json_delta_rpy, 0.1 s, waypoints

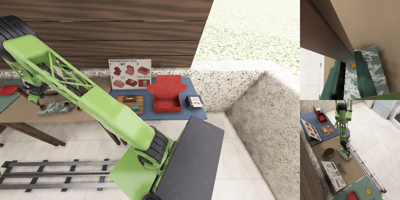R 1056 230 113, 47 45 -76, 69 -73 0, 18. Base. Camera -17 131 758, 36 -54 -76, -83 -56 0

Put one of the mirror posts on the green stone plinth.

{"arm": {"position": {"x": 5.7, "y": -5.1, "z": -8.8}, "rotation": {"roll": 0.2, "pitch": 0.2, "yaw": 1.0}, "grip": 0.00}, "base": {"forward": 0.2, "left": 0.1, "turn_left": 0.0}}
